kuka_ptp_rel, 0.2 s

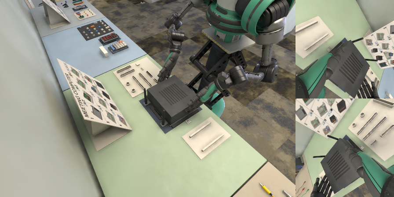R joints 45 13 -61 103 33 -64 137, 451 185 134, 4 95 -32, 64 -27 -72, 29, tips 56 104 74, 27 143 97, 4 153 102, -18 144 98, -39 123 85. L joints -10 21 26 127 54 -80 91, 431 288 130, 46 -82 -33, -45 -54 71, 29, tips 55 -104 74, 25 -143 98, 5 -152 103, -17 -144 98, -40 -122 85. Torso joints 316. Base. Camera 767 679 703, -19 -59 -79, -93 37 -5

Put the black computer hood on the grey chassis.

R: PTP_REL {A1 0.10, A2 0.10, A3 0.31, A4 -0.80, A5 0.92, A6 0.43, A7 -0.78}
R: GRIP(13.9)
R: SET_index({index_x 0.1, index_y -1.2, index_z -0.1})
R: SET_middle({middle_x -0.6, middle_y -1.0, middle_z 0.7})
L: PTP_REL {A1 0.73, A2 0.19, A3 -0.91, A4 -0.54, A5 -0.64, A6 0.06, A7 0.41}
L: GRIP(14.1)
L: SET_ring({ring_x -0.7, ring_y -0.9, ring_z 0.0})
